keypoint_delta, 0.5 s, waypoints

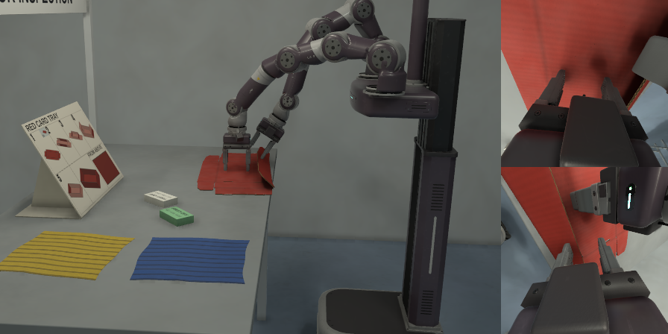R 29 521 2163, -53 85 2, -85 -53 6, 50. L -44 565 2094, 0 100 0, 100 0 -6, 71. Base. Camera 580, 0 26 97, 100 -1 0

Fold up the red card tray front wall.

R530483498503501502496496502 L501509499496501500505500500 B500500500
